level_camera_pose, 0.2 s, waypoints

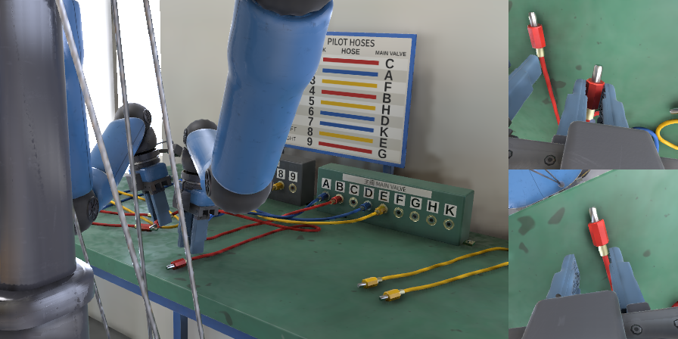R -121 444 1095, -10 99 -9, -65 0 76, 34. L -193 417 1172, 26 96 -5, -58 20 79, 17. Base. Camera 495, 1 25 97, 100 -2 0
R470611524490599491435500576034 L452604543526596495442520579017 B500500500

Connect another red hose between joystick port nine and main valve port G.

R465618523488599488428500570034 L452604543527596494442521579000 B500499500
